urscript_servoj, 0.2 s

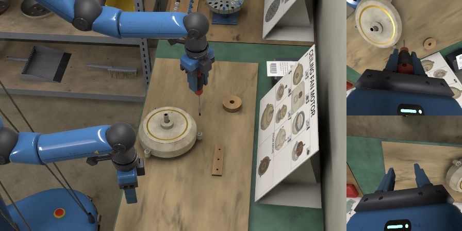R joints 2 9 95 0 -104 -11, 490 -230 139, 0 0 -100, -15 99 0, 52. L joints -10 45 51 0 -95 -37, 674 115 210, 0 0 -100, 73 68 1, 33. Torso joints 828. Base. Camera 717 -1154 1436, -7 68 -73, 100 4 -6
servoj([0.0342, 0.1565, 1.6640, -0.0010, -1.8215, -0.1839]) # right
rq_move(113) # right
servoj([-0.1703, 0.7812, 0.8853, -0.0048, -1.6625, -0.6471]) # left
rq_move(167) # left
set_torso([0.828])
set_base([0.000, 0.000, 0.0000])

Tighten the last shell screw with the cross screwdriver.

servoj([-0.1347, 0.7104, 1.0141, -0.0029, -1.7272, -0.2113]) # left
rq_move(255) # left
